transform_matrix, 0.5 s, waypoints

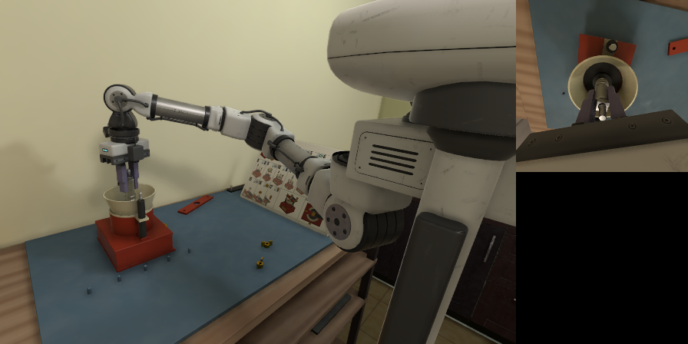R 774 204 1096, -1 0 -100, 35 -94 0, 22. Base. Camera 90 435 1362, 65 -69 -30, -71 -70 7
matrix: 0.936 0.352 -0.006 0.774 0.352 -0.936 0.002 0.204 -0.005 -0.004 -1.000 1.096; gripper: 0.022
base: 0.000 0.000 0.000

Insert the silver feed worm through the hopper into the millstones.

matrix: 0.939 0.344 -0.006 0.774 0.344 -0.939 0.002 0.204 -0.005 -0.004 -1.000 1.095; gripper: 0.054
